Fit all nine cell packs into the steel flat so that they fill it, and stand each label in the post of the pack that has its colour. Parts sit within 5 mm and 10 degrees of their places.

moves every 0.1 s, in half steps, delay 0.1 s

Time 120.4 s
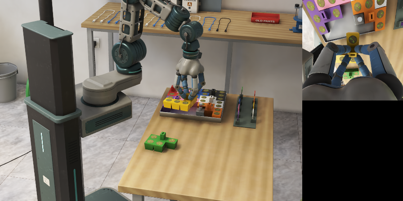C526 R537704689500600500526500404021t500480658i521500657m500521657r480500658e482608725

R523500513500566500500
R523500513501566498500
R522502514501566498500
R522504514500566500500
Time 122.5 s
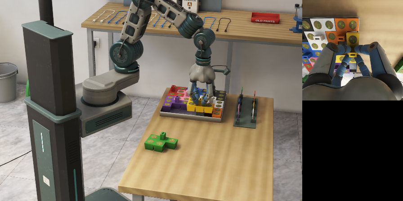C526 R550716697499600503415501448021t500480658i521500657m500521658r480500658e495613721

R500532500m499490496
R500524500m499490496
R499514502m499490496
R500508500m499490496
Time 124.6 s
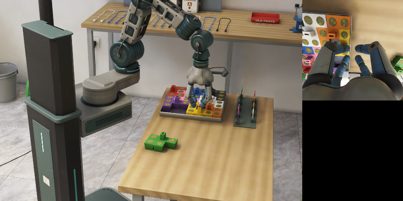C526 R546713687500600502420501440027t500477658i522500657m500523658r477500658e493612719

R448502404498470499500
R444504406497470500500
R439508409497470500500
R432512414499470502500
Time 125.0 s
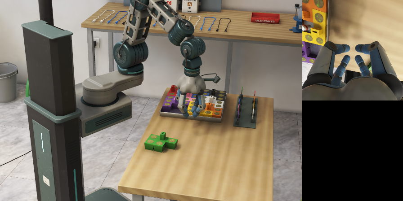C526 R535714667500600501434501425027t500477658i523500658m500523658r477500658e493611712

R427512418500470500500
R422510421498470499500
R423510430497472500500
R430510443497474500500
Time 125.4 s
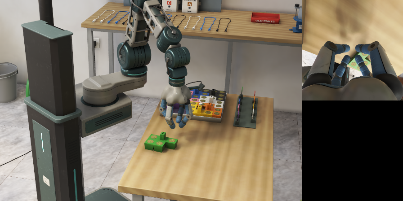C526 R520717650500600501452501412027t500477658i524500658m500523658r477500658e492611703

R446508458497480500500
R467504474499490502500
R486502489499496502500
hold
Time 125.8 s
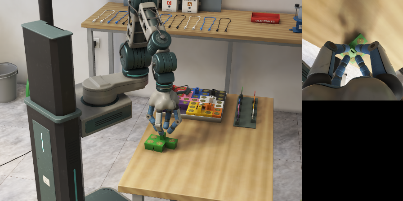C526 R510718642500600500463500407027t500477658i523500658m500523658r477500658e490612698

hold
R502500501500500500500
R500500500
Rt500497500i503500500m500504500r497500500
R499502502
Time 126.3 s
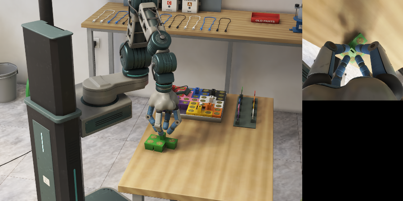C526 R510718642500600500463500407027t500476658i524500658m500523658r477500658e490612698

R500506503
R502516501
R500526500
R500528500
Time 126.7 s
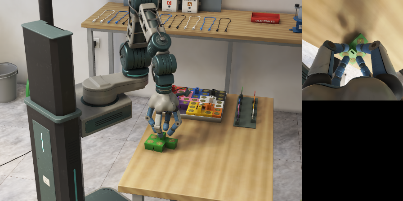C526 R510720642500600500463500407034t500474658i526500658m500527658r474500658e491612697

R500524500
hold
R500504500
hold
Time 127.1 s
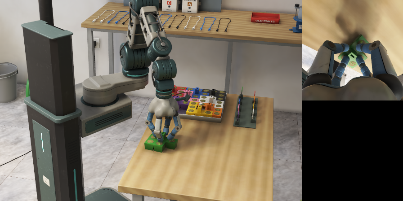C526 R510724642500600500463500407034t500474658i526500658m500527658r474500658e491613694

hold
Rt500506500i494500500m500494500r506500500
hold
Rt500506500i493500500m500494500r506500500
Rt500506499i493500499m500494499r506500499
Rt500506500i493500500m500494500r506500500
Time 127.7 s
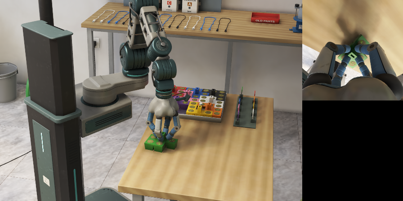C526 R510724642500600500463500407023t500479658i521500658m500521658r479500658e491613694

Rt500501500i494500500m500499500r506500500
Ri494500500m500499499r505500500
Rt500505498i494500497m500491496r505500497
Rt500512495i486500492m500483492r513500492
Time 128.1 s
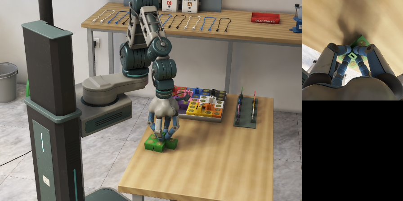C526 R510724642500600500463500407020t500481658i515500659m500520658r484500659e491613695

Rt500516492i479500486m500476487r521500487
R500494500t500516491i478500486m500475486r522500486
R502482501500498500500
R505462506500488500500t500515492r521500487
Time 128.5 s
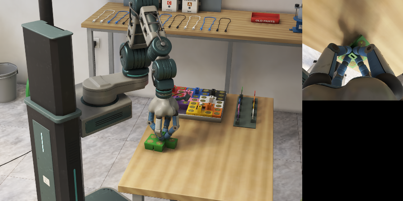C526 R510723642500600500464500407016t500484657i514500657m500518658r485500657e491613695

R509440515500474500500
R514426524500460500500
R520426533502446501500
R522442537502438501500
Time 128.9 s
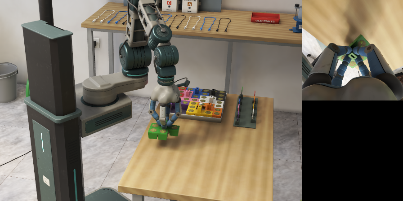C526 R512711646500600500484500401016t500484657i514500657m500518658r485500657e489610703

R522468540500434500500
R520488539500434500500
R518498542502432501500
R518500542502432501500
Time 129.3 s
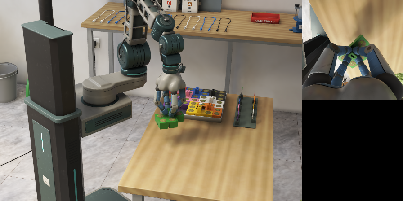C526 R517705654500600500532500405016t500484657i514500657m500518658r485500657e486609711

R518500542500434500500
R516500541500434500500
R514502541500434500500
R512502543500434500500
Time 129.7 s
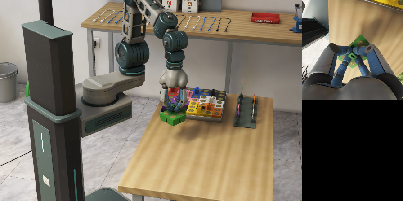C526 R520705663500600500573500431016t500484657i514500657m500518658r485500657e485609716

R512502543500434500500
R512502543500434500500
R510502543500434500500
R507504543500432500500
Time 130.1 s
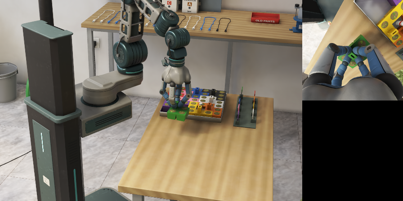C526 R523706673500600500598500479016t500484657i514500657m500518658r485500657e481608723

R507504543500432500500
R507502543502434501500
R504502544502434501500
R503504545500434500500
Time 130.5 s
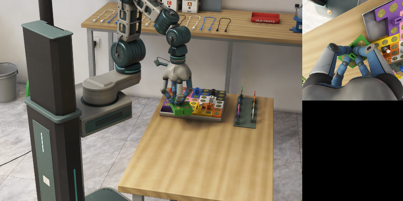C526 R524706682499600500596501528016t500484657i514500657m500518658r485500657e478608727

R503504545501434498500
R501502544500434500500
R498502544500432500500
R497502546500432500500
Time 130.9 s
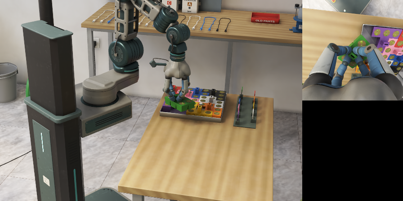C526 R524707690500600500576500565016t500484657i514500657m500518658r485500657e475608730

R497502546500434500500
R498502542500438500500
R496500538500446500500
R496500528500460500500
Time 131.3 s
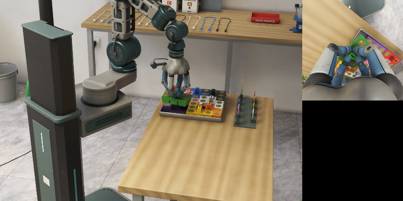C526 R523708701500600499534501594016t500484657i514500657m500518658r485500657e469608734

R498500516500476500500
R499500507503488500500
hold
R500500500500500500500
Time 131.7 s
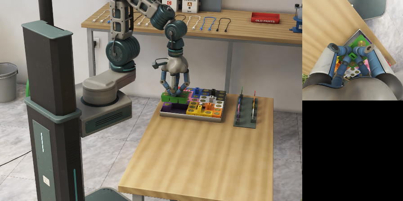C526 R523708703500600500523500597016t500484657i514500657m500518658r485500657e468608735

hold
hold
R498510499503500500500
R498524499504500501500
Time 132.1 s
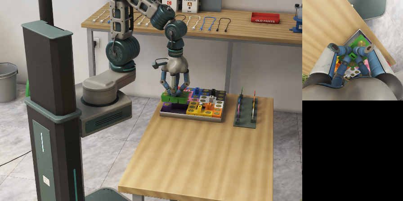C526 R523708703500600500523500597016t500484657i514500657m500518658r485500657e468608735

R500538497
R500546497
R498546499
R499542502
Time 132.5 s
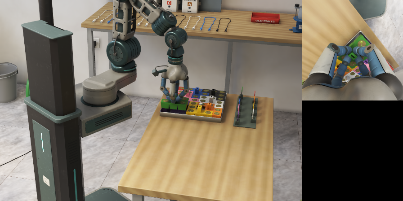C526 R523716703499600502523498597016t500484657i514500657m500518658r485500657e473608732

R500532500
R500524500e513506493
R500514500e508506496
R500508500e504504498
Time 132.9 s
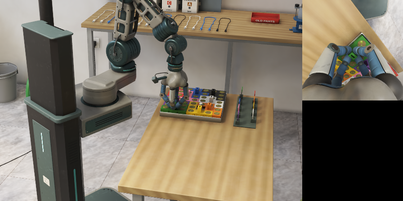C526 R523723703500600502523498597016t500484657i514500657m500518658r485500657e477609729

Re503502500
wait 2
Rt500511495i483501490m499481490r516501491
R500498500t500504498i494500497m500494497r506500497
R500496500t500499500i501500500m500501500r499500500
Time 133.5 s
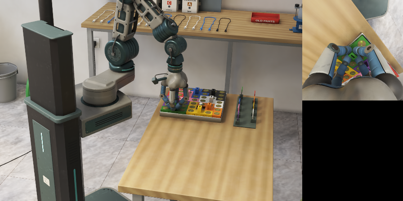C526 R523724702500600502523498597016t500484657i514500657m500519658r485500657e478609729

R500492500t500497500i503500500m500503500r497500500
R500482500t500495500i505500500m500505500r495500500
R502472501502502501500t500493499i510500499m500506499r492500499
R512460504502504501500t500495500i508500500m500503499r494500500
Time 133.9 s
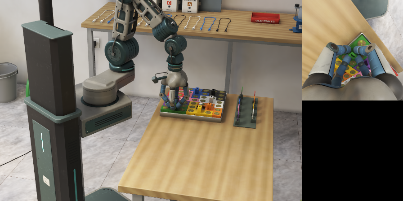C526 R523722702500600502523498597023t500480658i517500658m500522658r481500657e477609730

R527454508500506500500t500498500i505500500
R555468517500512500500i501500500
R580488527500520500500
R599500532500524500500
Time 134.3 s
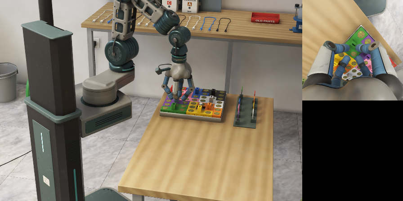C526 R531713705500600502530498596030t500475657i525500658m500525657r476500657e479609730

R605500534500526500500
R609500536500528500500
R611500536500528500500
R611500536500526497500e578534500
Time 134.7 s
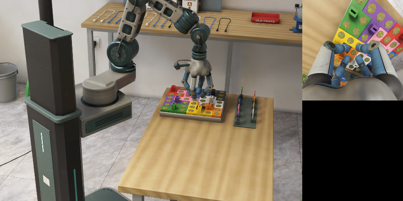C526 R553713713499600501547499588030t500476657i525500657m500525657r476500657e495613727

R610500535500526497500
R609502536500526497500
R611504533501528498500
R611506533501528498500
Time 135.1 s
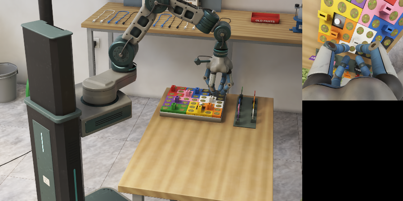C526 R573713720499600501561500579030t500476657i525500657m500525657r476500657e508619728

R610508535500526497500
R611512536500526497500
R610512535500526497500
R599510529500524497500
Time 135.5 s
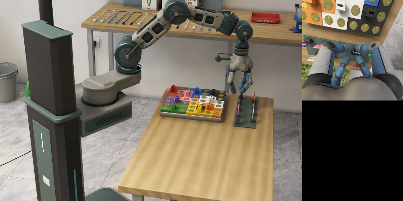C526 R596715727499600500576500565030t500476657i525500657m500525657r476500657e527631728

R583510524500520497500
R555508515501514498500
R529504508501508498500
R512500501
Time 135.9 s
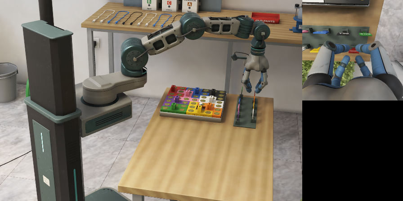C526 R613717733499600500585501553030t500476657i525500657m500525657r476500657e542647727

hold
hold
hold
hold
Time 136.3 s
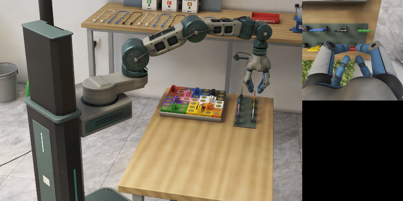C526 R614717733500600500585500552030t500476657i525500657m500525657r476500657e543648726

R500516500t500505500i495500500m500496500r504500500
R501532498
R501534498t500505500i495500500m500496500r504500500
R500526500t500505500i495500500m500496500r504500500
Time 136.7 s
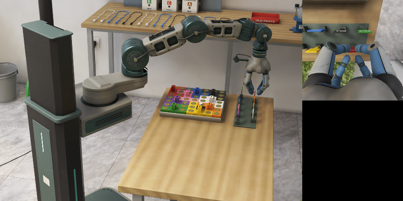C526 R614720733500600500585500552024t500479657i521500657m500522657r478500657e543648726

R500514500t500505500i495500500m500496500r504500500
Rt500505500i495500500m500496500r504500500
R500500500t500505500i495500500m500495500r505500500
Rt500505500i495500500m500495500r505500500
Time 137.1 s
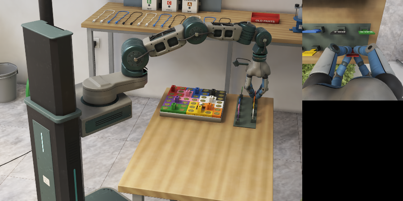C526 R615724733500600500585500553014t500485657i516500658m500518657r483500657e543650727

Rt500505500i495500500m500495500r505500500
R500498500t500501500i499500500m500499500r501500500
R500490500t500505497i492500496m500493496r508500496
R500478500t500510494i486500491m500486492r514500491
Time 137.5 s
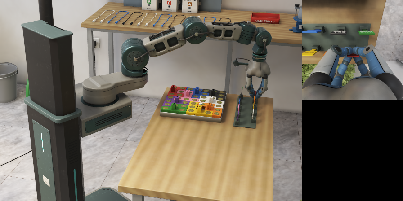C526 R614723733500600500585500553008t500488658i513500658m500515658r485500658e543649727

R498454499t500513492i481500488m500482489r519500488
R494436501m500484490r517500490
R479428504t500511494i484500490m500485491e477466507
R458434508e459452516
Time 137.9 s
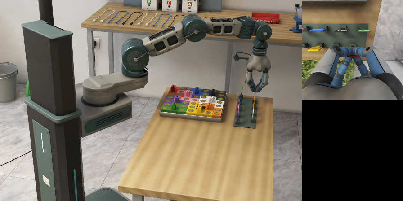C526 R614715733500600500585500553004t500490657i511500657m500512656r487500656e542646726

R431454514m500486492
R411474517
R400490518
R396496520
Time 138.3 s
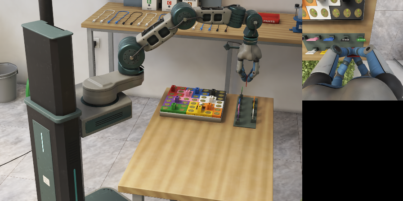C526 R601705735501600500585499553004t500490657i511500657m500512656r487500656e529633731

R394500519
R394500519
R393500520
R393500520
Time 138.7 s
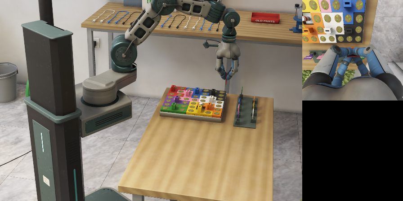C526 R576705740501600500585499553004t500490657i511500657m500512656r487500656e504619737

R394502519
R394504519
R394506519
R394508519
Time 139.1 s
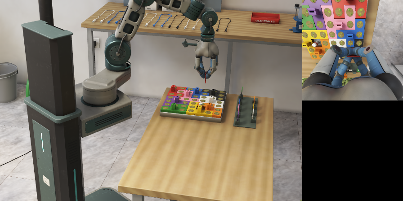C526 R557705743501600500585499553004t500490657i511500657m500512656r487500656e489613739

R397510519
R400510518
R411508517
R426508513
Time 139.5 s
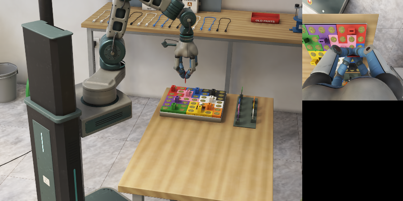C526 R532707748501600500585499553004t500490657i511500657m500512656r488500656e466609741

R453506509
R475504506
hold
Rt500511494i484499491m500486493r515499492
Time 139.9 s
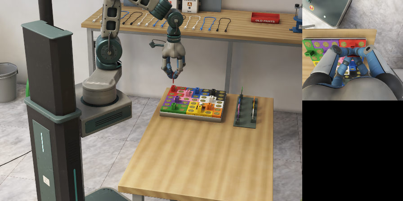C526 R523708749500600500585500552003t500490657i511500657m500512656r488500656e460608741

Ri484499491r515499492
Ri484499491r515499492
Ri484499490r515499491
R501500498i484499490r515499491
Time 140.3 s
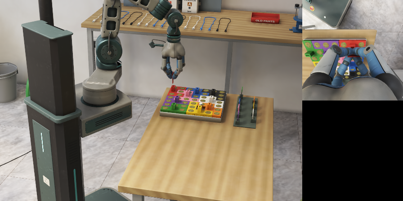C526 R523709749500600500585500552003t500490657i511500657m500512656r488500656e461608741

R504504495500500503500i484499490r515498491
R506506495502500504500i484498490r515498491
R505510496i484498490r515498491
R502510497i484498490r515498491
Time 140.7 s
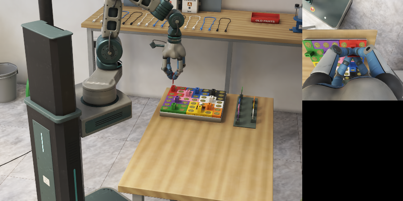C526 R524709749498600500585501553003t500490657i511500656m500512656r488500656e463608741

R500512500i484498490r515498491
R500512500i484498490r515498491
R500512500i484498490r515498491
R500512500i484498491r515498492
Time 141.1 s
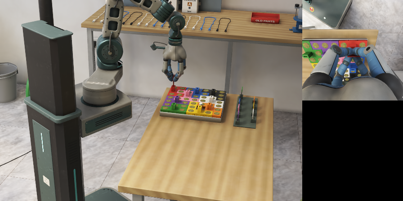C526 R524712748498600501585501552003t500490657i511500656m500512656r488500656e464609741

R500512500i484498491r515498492
R500512500i484498490r515498491
R500512500i484498490r515498491
R500512500i484498490r515498491
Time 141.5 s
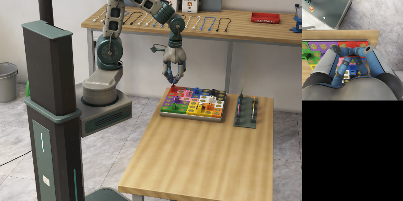C526 R524715748498600501585501553003t500490657i511500656m500512656r488500656e466609741

R500510500t500511493i484498490r515498491
R500510500i484498490r515498491
Ri484498491r515498492
Ri484498491r515498492
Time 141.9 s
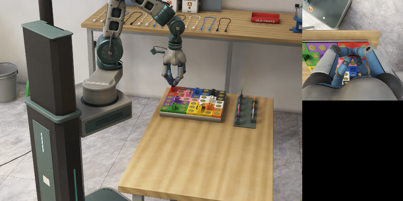C526 R524717748498600501585501553003t500489656i511500656m500512656r488500656e468609742

Ri484497491r515497492
Ri484497491r515497492
Rt500511494i484497491m501487493r514497492
Rt500505497i492499496m500494497r507499496
R500498500t500499500i501500500m500501500r499500500
R500496500t500498500i502500500m500502500r498500500
R500494500t500496500i504500500m500504500r496500500
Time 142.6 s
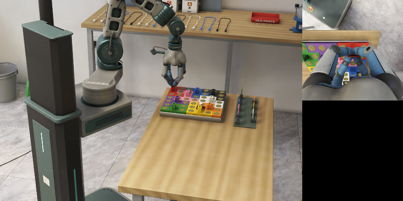C526 R524716748498600501585501553008t500487657i513500657m500514657r486500657e467609742

R500488500t500489500i511500500m500511500r489500500
R500480500t500487500i513500500m500513500r487500500
R503466500t500491500i509500500m500508500r492500500
R508454499t500497501m500502501r498500501
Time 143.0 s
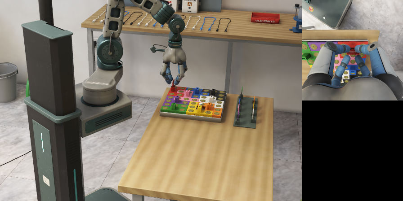C526 R524713748498600501585501553029t500476657i523500657m500524657r476500657e466609741

R530460498i500500501
R554478496
R581496494500500500500t500501500i499500500
R599504493
